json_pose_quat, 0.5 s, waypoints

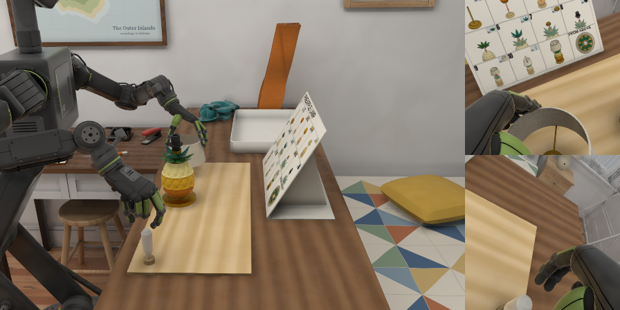R 347 -425 127, 0 0 -100, 92 -39 0, 42, tips 15 18 124, 24 75 125, 7 76 125, -10 40 66, -22 39 59. L 452 88 119, -8 -41 -91, -98 20 0, 96, tips 15 14 122, 22 -107 124, 4 -106 125, -13 -103 122, -28 -100 104. Base. Camera 458 -1341 650, 10 92 -38, 99 -11 -1
{"right": {"position": [0.347, -0.425, 0.127], "rotation": [0.001, 0.833, 0.553, 0.002], "gripper": 0.042, "thumb": [0.015, 0.018, 0.124], "index": [0.024, 0.075, 0.125], "middle": [0.007, 0.076, 0.125], "ring": [-0.010, 0.040, 0.066], "little": [-0.022, 0.039, 0.059]}, "left": {"position": [0.452, 0.088, 0.119], "rotation": [0.166, 0.619, -0.755, 0.137], "gripper": 0.096, "thumb": [0.015, 0.014, 0.122], "index": [0.022, -0.107, 0.124], "middle": [0.004, -0.106, 0.125], "ring": [-0.013, -0.103, 0.122], "little": [-0.028, -0.100, 0.104]}, "base": [0.000, 0.000, 0.000]}

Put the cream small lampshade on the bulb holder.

{"right": {"position": [0.348, -0.425, 0.127], "rotation": [0.000, 0.833, 0.553, 0.003], "thumb": [0.014, 0.018, 0.124], "little": [-0.021, 0.039, 0.059]}, "left": {"position": [0.436, -0.024, 0.288], "rotation": [0.167, 0.619, -0.756, 0.136], "gripper": 0.092, "thumb": [0.014, 0.002, 0.125], "index": [0.021, -0.100, 0.126], "middle": [0.004, -0.102, 0.126], "ring": [-0.012, -0.100, 0.122]}}
